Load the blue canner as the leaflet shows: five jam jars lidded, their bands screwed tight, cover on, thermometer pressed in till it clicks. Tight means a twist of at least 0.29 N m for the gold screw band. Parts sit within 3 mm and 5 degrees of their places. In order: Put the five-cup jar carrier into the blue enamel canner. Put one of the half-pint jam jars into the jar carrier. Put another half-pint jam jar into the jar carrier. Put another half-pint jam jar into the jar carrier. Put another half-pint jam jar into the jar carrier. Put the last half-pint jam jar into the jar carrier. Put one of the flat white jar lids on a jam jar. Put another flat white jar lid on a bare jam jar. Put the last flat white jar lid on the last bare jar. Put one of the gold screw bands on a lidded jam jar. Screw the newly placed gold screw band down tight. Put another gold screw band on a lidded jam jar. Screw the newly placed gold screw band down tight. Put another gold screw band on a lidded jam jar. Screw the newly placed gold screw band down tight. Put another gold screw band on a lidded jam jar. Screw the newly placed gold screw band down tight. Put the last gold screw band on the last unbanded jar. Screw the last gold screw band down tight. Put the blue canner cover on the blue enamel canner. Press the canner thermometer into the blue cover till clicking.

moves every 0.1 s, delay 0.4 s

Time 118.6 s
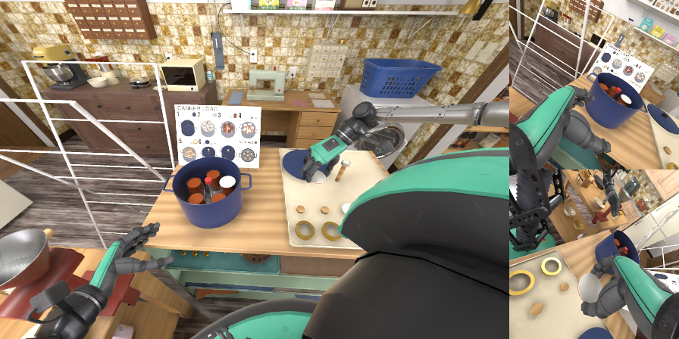C543 R551603351497600508407500464058t515510624i523584625m506583625r490541562l479539556e611523291 L443609295568547556563500423090t515506624i521401626m504400625r488400622l472400605e439600167 E468542

R432499518e459542535
R431500518501501501500e452535534
R431501518500502501500e447529531
R431500518
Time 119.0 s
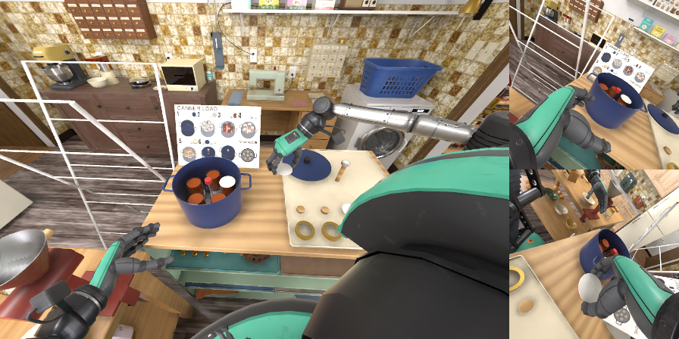C543 R527602357497600507406500466058t515510624i523584625m506583625r490541562l479539556e604541304 L443609295568547556563500423090t515506624i521401626m504400625r488400622l472400605e439600167 E468542

R432500518501501500500
R432501517
R433500517501501500500
R439500515
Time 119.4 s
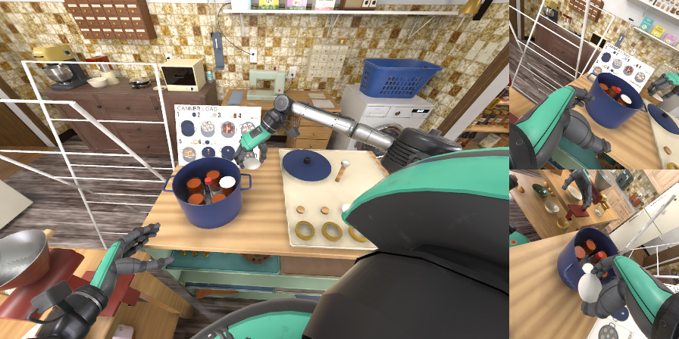C543 R499603365497600507405499468058t515510624i523584625m506583625r490541562l479539556e585556318 L443609295568547556563500423090t515506624i521401626m504400625r488400622l472400605e439600166 E468542

R448501513501501500500
R462501510
R475500507
R489501504
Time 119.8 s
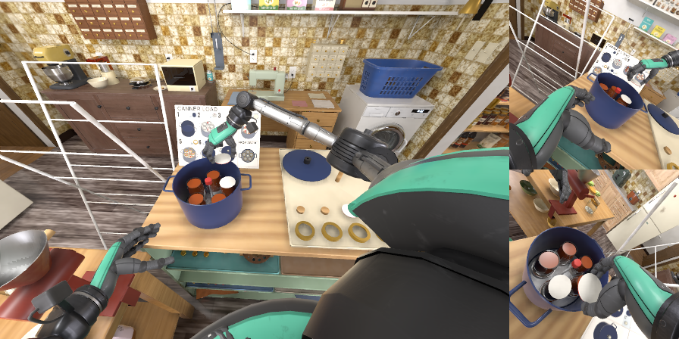C543 R468603373497600507405499469058t515510624i523584625m506583625r490541562l479539556e559561327 L443609295568547556563500423090t515506624i521401626m504400625r488400622l472400605e439600166 E468542

hold
hold
hold
R500500500
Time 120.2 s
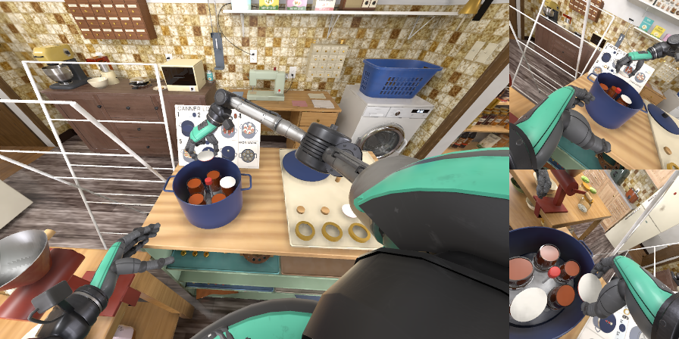C543 R454603377497600507405500470058t515510624i523584625m506583625r490541562l479539556e540559329 L443609295568547556563500423090t515506624i521401626m504400625r488400622l472400605e439600167 E468542

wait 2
R502506499
R505515498
R509526496
R511533495e514513497
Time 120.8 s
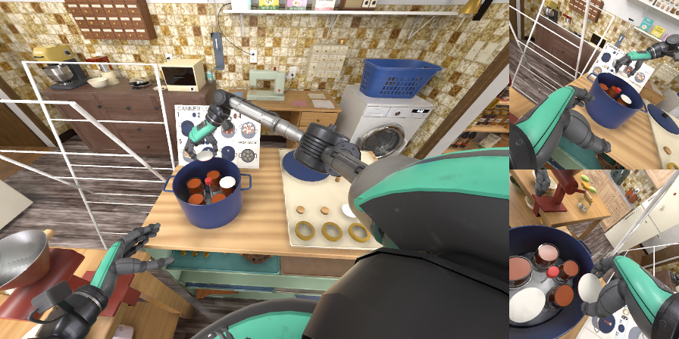C543 R454603377497600508405500470058t515510624i523584625m506583625r490541562l479539556e539559328 L443609295568547556563500423090t515506624i521401626m504400625r488400622l472400605e439600166 E468542

R510536496
R506534497
R502526498
R501518499
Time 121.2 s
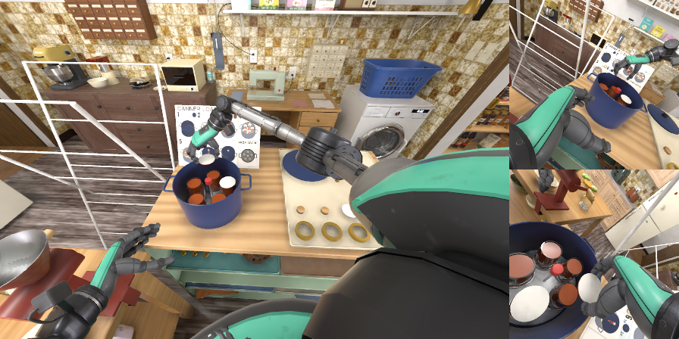C543 R455607377497600508405500470058t515510624i523584625m506583625r490541562l479539556e541562328 L443609295568547556563500423090t515506624i521401626m504400625r488400622l472400605e439600167 E468542

R500511500
R500508500t501503500i500498500m500499500l500500499
Rt500501500i500499500l500500499
Rt500499500i500501500m500501500l500500501
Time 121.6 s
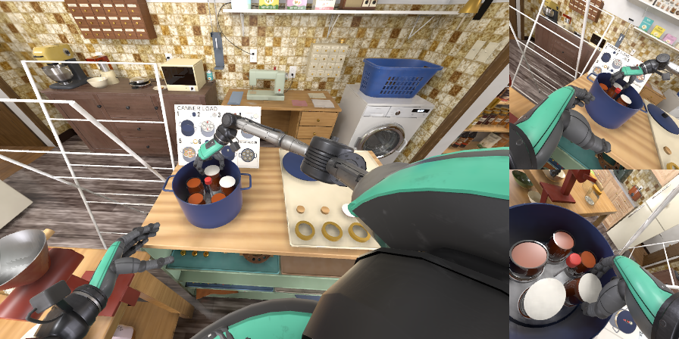C543 R458621375497600508405500470058t515510624i523584625m506583625r490541562l479539556e543566326 L443609295568547556563500423090t515506624i521401626m504400625r488400622l472400605e439600166 E468542

Ri500502500m500502500l500500501
Rt500498500i500502500m500503500
Rt500497500i500503500m500503500
R500500500t500496500i500503500m500503500r500500501
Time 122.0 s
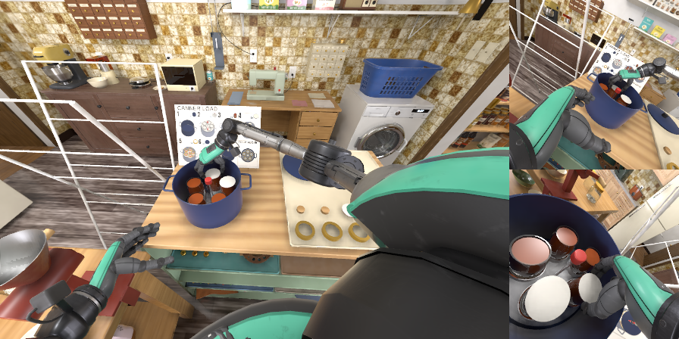C543 R458626375497600508405500470059t515510624i524584625m506583625r490541562l478540556e542568325 L443609295568547556563500423090t515506624i521401626m504400625r488400622l472400605e439600167 E468542

Rr500500502l501500501
Rl501500502
Rr500500502
Rr500500502
Rl500500501
Rr500499501
Rr500499501
hold
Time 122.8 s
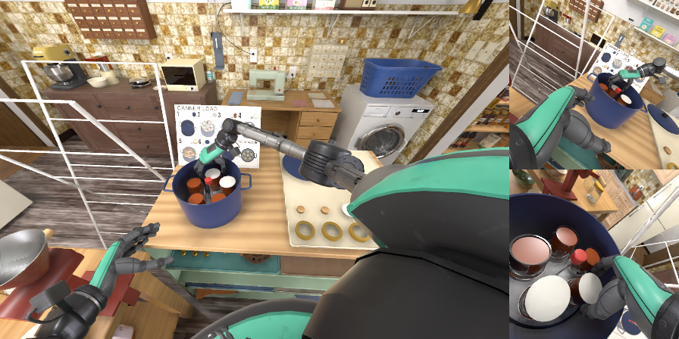C543 R458626375497600508405500470068t515505624i524588625m506588625r490541564l479539559e542568325 L443609295568547556563500423090t515506624i521401626m504400625r488400622l472400605e439600166 E468542

R500498500
R500490500
R501478500
R502462500501501500500
R506452498500503500500
R524453495499509500500e539485504
R544462491499516500500t500498500i500502500m500502500
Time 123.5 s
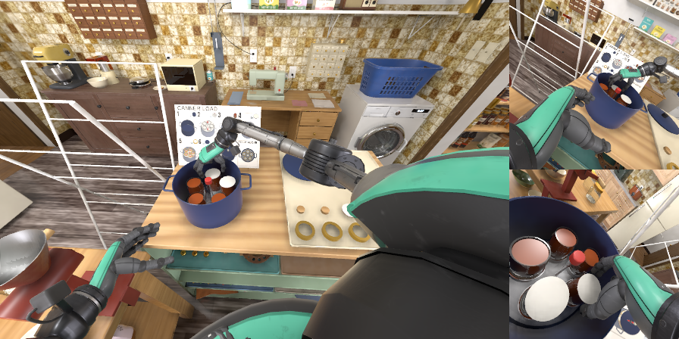C543 R458623375497600508405500470068t515505624i524588625m506588625r490540566l478539559e542567326 L443609295568547556563500423090t515506624i521401626m504400625r488400622l472400605e439600166 E468542

R561479488499522500500
R568492486498525500500i500502500
R570500485498526500500
R569501485498526501500
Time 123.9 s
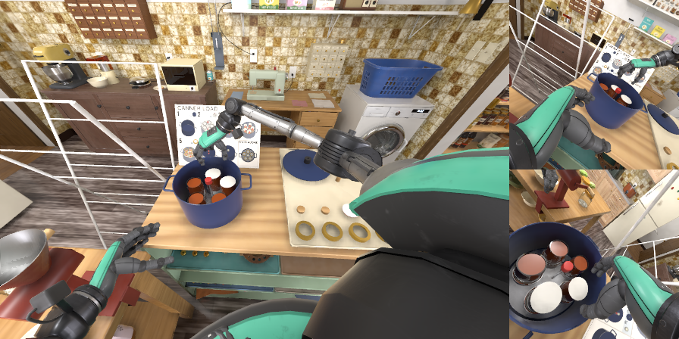C543 R465605374498600509402500478068t515505624i524588625m506588625r490540566l478539559e551562328 L443609295568547556563500423090t515506624i521401626m504400625r488400622l472400605e439600166 E468542

R569501485498526501500
R570501485498526500500
R570501485498525500500
R570500485498523500500
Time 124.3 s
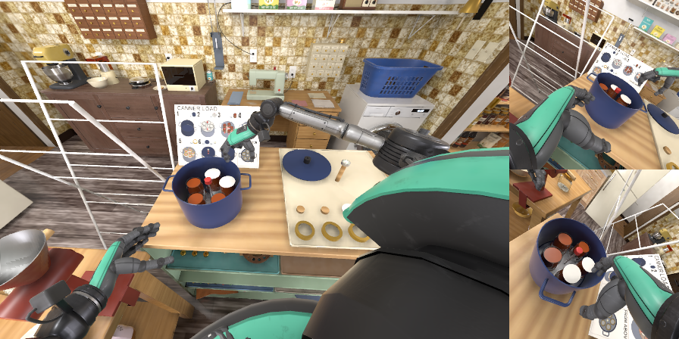C543 R491602368501600508401500513072t515503624i524590625m506590625r490540566l478539559e581557320 L443609295568547556563500422090t515506624i521401626m504400625r488400622l472400605e438600166 E468542

R569500485498521501500e525444452
R569500485498519501500
R569500485498517501500
R570501485498515500500
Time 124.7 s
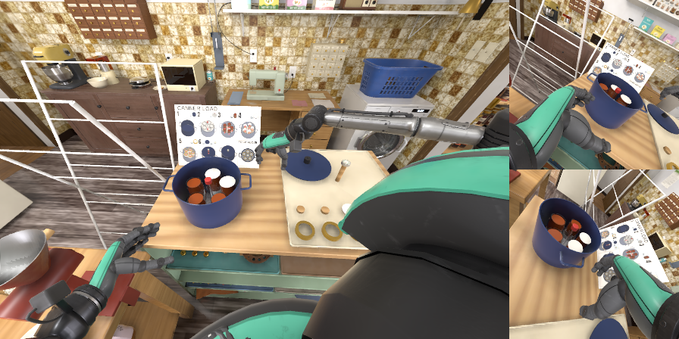C543 R516602362502600506410499543072t515503624i524590625m506590625r490540566l478539559e605539303 L443609295568547556563500423090t515506624i521401626m504400625r488400622l472400605e438600166 E468542

R570500486498512500500
R570501486499508500500
R570503486499504500500
R568508485498501501500
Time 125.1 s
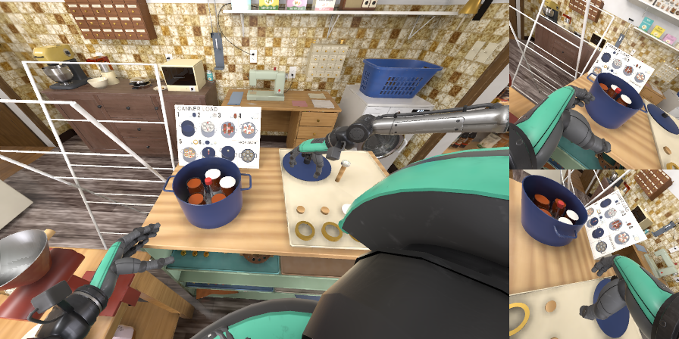C543 R548602355501600503427499569072t515503624i524590625m506590625r490540566l478539559e613518283 L443609295568547556563500423090t515506624i521401626m504400625r488400622l472400605e439600167 E468542

R562522486498499501500
R553537488
R538552492499499500500
R523561496
